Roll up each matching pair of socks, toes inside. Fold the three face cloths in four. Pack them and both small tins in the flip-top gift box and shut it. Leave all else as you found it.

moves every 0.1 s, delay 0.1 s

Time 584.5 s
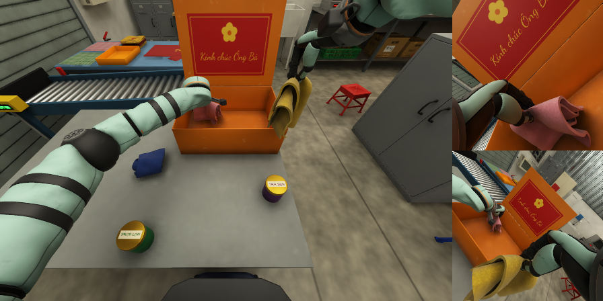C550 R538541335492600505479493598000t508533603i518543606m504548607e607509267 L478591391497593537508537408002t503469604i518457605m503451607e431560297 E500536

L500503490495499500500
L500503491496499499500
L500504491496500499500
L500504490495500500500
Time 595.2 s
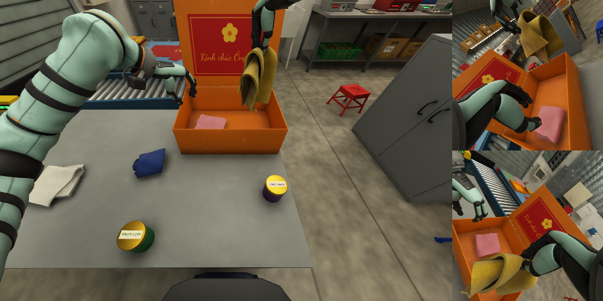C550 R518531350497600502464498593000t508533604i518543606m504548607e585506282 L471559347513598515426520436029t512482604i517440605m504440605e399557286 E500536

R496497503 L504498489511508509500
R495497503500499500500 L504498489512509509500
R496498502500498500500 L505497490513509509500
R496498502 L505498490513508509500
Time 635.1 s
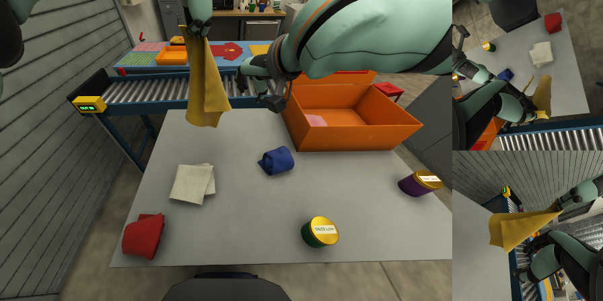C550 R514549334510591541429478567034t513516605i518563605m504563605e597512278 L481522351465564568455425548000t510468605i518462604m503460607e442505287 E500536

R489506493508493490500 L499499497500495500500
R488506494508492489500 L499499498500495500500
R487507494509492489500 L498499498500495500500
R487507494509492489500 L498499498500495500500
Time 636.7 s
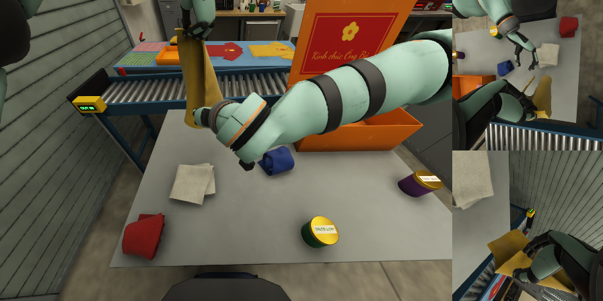C550 R493561328522547586402507521034t513516605i518563605m504563605e576514289 L479523350447564556444424535000t510468605i518462604m503460607e446503287 E500536

R492503496504495495500 L499498498500497500500
R493502497504496495500 L500498498500497500500
R494501498504496496500 L500499498
R496501498503497497500 L499499498500499500500
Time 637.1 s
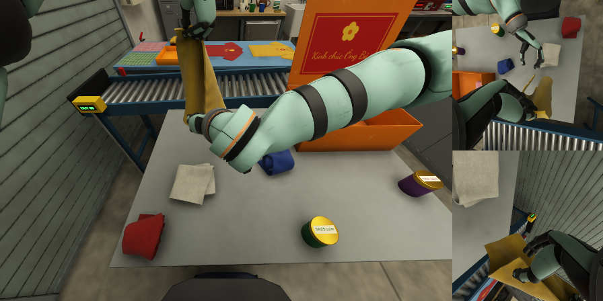C550 R489562327519539590402514514034t513516605i518563605m504563605e572515291 L479523350445564554443424532000t510468605i518462604m503460607e447503286 E500536

R498501498
hold
hold
hold
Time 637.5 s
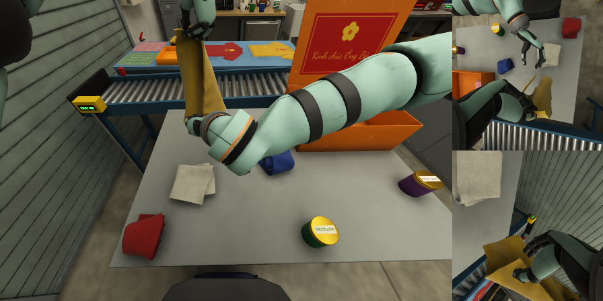C550 R488563327518537591402516513034t513516605i518563605m504563605e571515291 L479523350445564553443424532000t510468605i518462604m503460607e447503286 E500536

hold
hold
hold
hold
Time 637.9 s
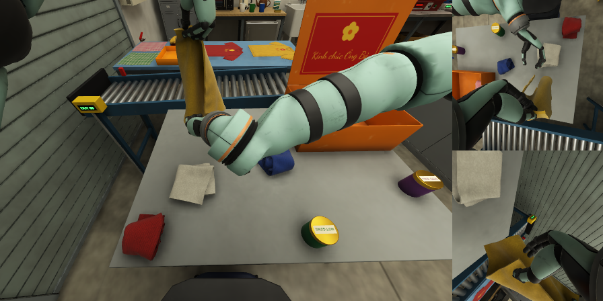C550 R488563327518538591402516513034t513516605i518563605m504563605e571515291 L479523350445564553443424532000t510468605i518462604m503460607e447503286 E500536

hold
hold
hold
Li496524484
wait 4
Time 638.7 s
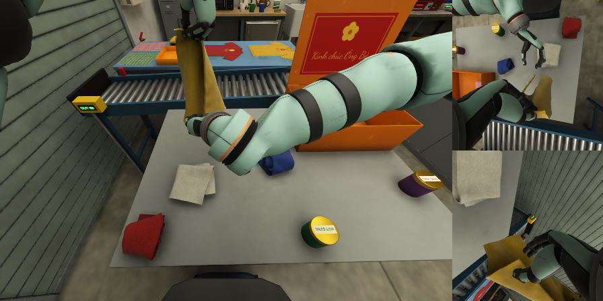C550 R488563327518538591402516513034t513516605i518563605m504563605e571515291 L479523350445564553443424532000t510468605i518462604m503460607e447503286 E500536

hold
hold
hold
hold
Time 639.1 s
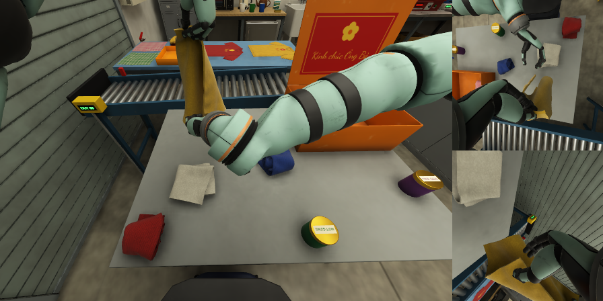C550 R488563327518538591402516513034t513516605i518563605m504563605e571515291 L479523350445564553443424532000t510468605i518462604m503460607e447503286 E500536

hold
R498497502500502501500
R495497505501505502500
R492497508501506503500
R491496510501507503500
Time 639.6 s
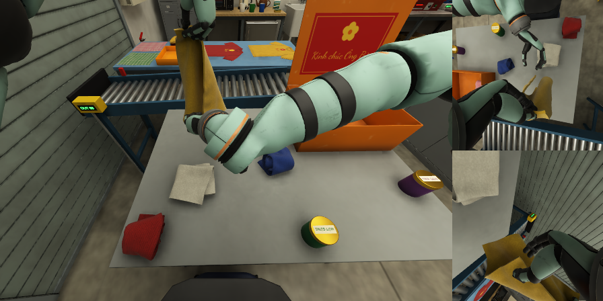C550 R487563329520537590402514516034t513516605i518563605m504563605e569515292 L479523350445564553443424532000t510468605i518462604m503460607e446503286 E500536

R491496510501508503500
R491496510501508503500
R493496510501507503500
R496497510502506503500
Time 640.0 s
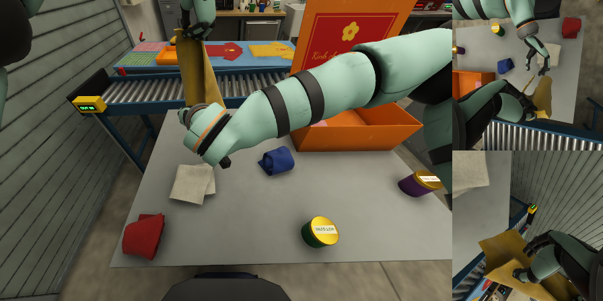C550 R484562334529538588404510528034t513516605i518563605m504563605e562517293 L479523350445564553443424532000t510468605i518462604m503460607e447503286 E500536

R499499510502506503500
R502501510501506502500
R505503510501505502500
R506504510501505502500
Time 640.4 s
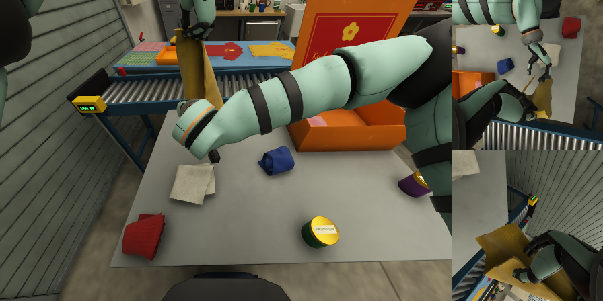C550 R483562339536538585407505537034t513516605i518563605m504563605e559518294 L479523350445564553443424532000t510468605i518462604m503460607e447503286 E500536

R506504509501504501500
R504503506500503500500e498503501
R502500502e499500500
R501498499e500500500
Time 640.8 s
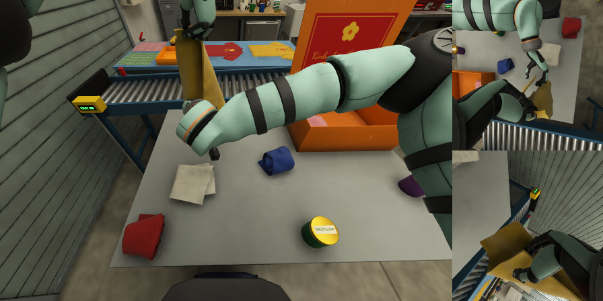C550 R486564343541538583410504543034t513516605i518563605m504563605e558521295 L479523350445564553443424532000t510468605i518462604m503460607e447503286 E500536

hold
R500499499
hold
hold
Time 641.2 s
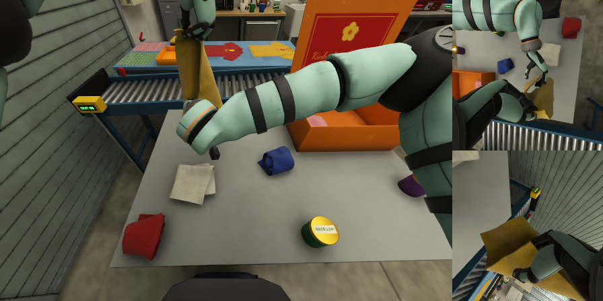C550 R486564343541538583410504543034t513516605i518563605m504563605e558520295 L479523350445564553443424532000t510468605i518462604m503460607e447503286 E500536

hold
hold
hold
hold
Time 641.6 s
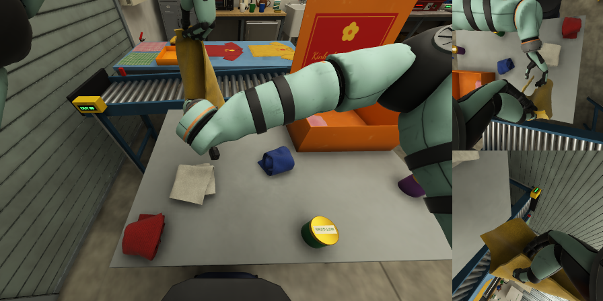C550 R486564343541538583410504543034t513516605i518563605m504563605e558520295 L479523350445564553443424532000t510468605i518462604m503460607e447503286 E500536

hold
hold
hold
hold
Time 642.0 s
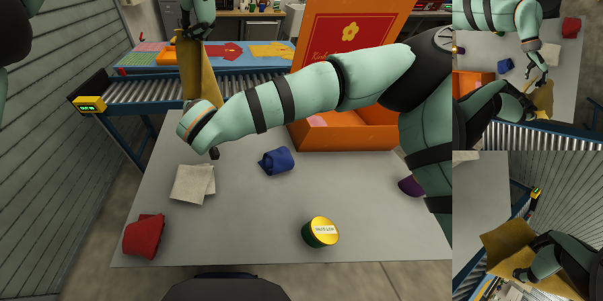C550 R486564343541538583410504543034t513516605i518563605m504563605e558520295 L479523350445564553443424532000t510468605i518462604m503460607e447503286 E500536

hold
hold
hold
hold
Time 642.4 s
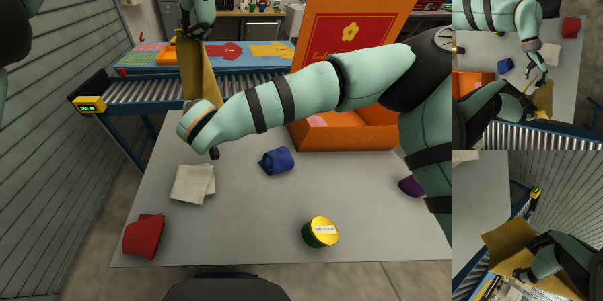C550 R486564343541538583410504543034t513516605i518563605m504563605e558520295 L479523350445564553443424532000t510468605i518462604m503460607e447503286 E500536

hold
hold
hold
hold
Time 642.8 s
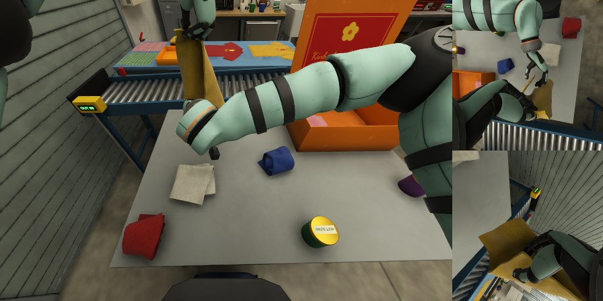C550 R486564343541538583410504543034t513516605i518563605m504563605e558520295 L479523350445564553443424532000t510468605i518462604m503460607e447503286 E500536

hold
hold
hold
hold
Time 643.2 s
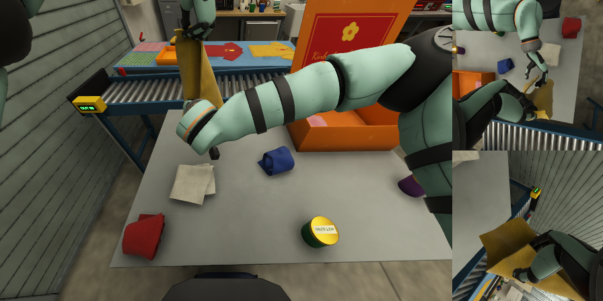C550 R486564343541538583410504543034t513516605i518563605m504563605e558520295 L479523350445564553443424532000t510468605i518462604m503460607e447503286 E500536

hold
hold
hold
hold
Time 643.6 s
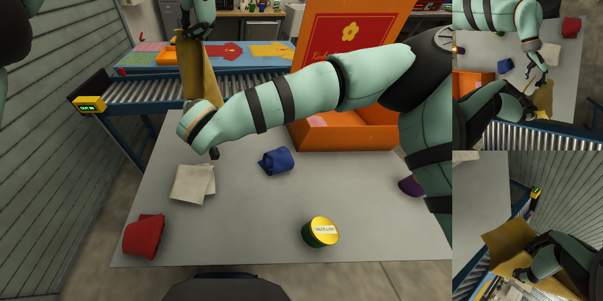C550 R486564343541538583410504543034t513516605i518563605m504563605e558520295 L479523350445564553443424532000t510468605i518462604m503460607e447503286 E500536

hold
hold
hold
hold
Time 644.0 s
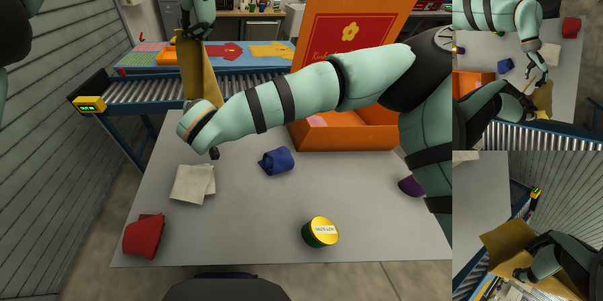C550 R486564343541538583410504543034t513516605i518563605m504563605e558520295 L479523350445564553443424532000t510468605i518462604m503460607e447503286 E500536

hold
hold
hold
hold
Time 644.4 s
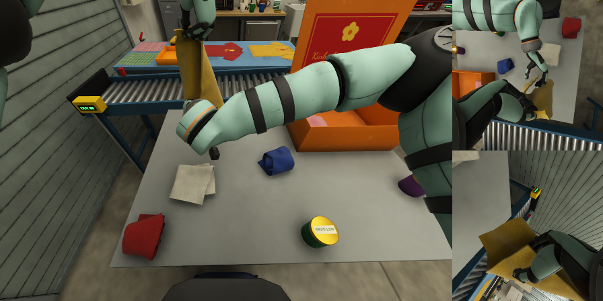C550 R486564343541538583410504543034t513516605i518563605m504563605e558520295 L479523350445564553443424532000t510468605i518462604m503460607e447503286 E500536

hold
hold
hold
hold
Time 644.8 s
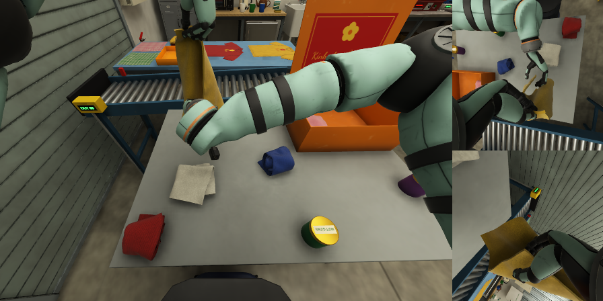C550 R486564343541538583410504543034t513516605i518563605m504563605e558520295 L479523350445564553443424532000t510468605i518462604m503460607e447503286 E500536

hold
hold
hold
hold
